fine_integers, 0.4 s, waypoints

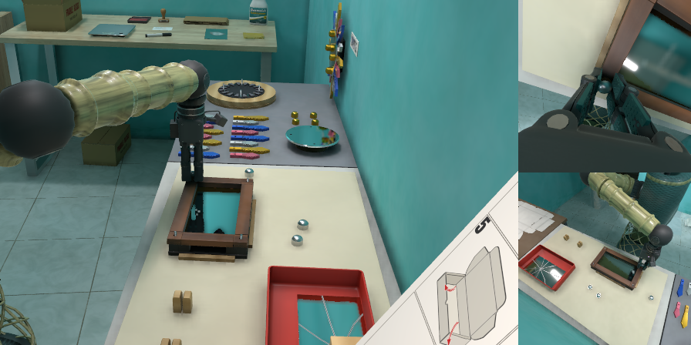R 700 117 79, 0 0 -100, 10 -99 0, 20. Base. Camera 866 -1093 694, 0 89 -45, 100 2 3
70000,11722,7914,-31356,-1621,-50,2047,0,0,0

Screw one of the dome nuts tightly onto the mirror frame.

69963,11773,7985,-29163,11610,-14,1762,-4,2,1
